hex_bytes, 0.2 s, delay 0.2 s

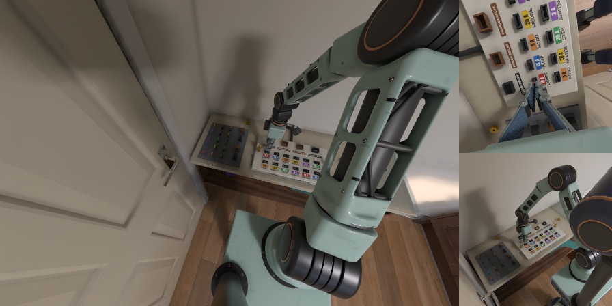R 198 631 439, 0 100 0, -26 0 -97, 3. Base. Camera 702, 0 84 54, 100 0 0

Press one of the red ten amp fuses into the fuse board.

7FF80281C800800800FFF800800800
